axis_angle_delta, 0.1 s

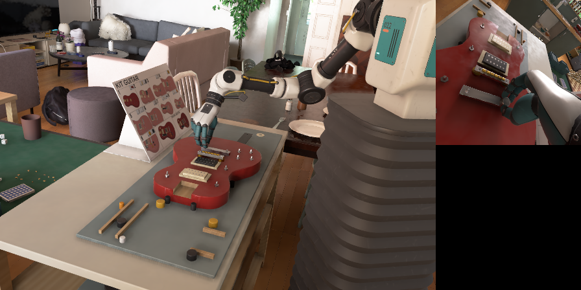R 438 -361 79, -1 0 -100, 67 74 0, 12, tips 14 34 123, 24 62 125, 6 60 125, -10 40 59, -21 40 53. Base. Camera 667 843 604, -20 -90 -40, -98 18 9

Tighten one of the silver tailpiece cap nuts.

position: 0.0 0.1 0.0; rotation: 0.00 0.00 -1.00 26.0; gripper: 0.0; thumb: 0.3 2.3 -0.9; index: -0.2 -1.3 -0.5; middle: 0.0 -1.1 -0.5; ring: 0.0 0.1 -0.1; little: 0.0 0.1 -0.1
base: 0.0 0.0 0.0
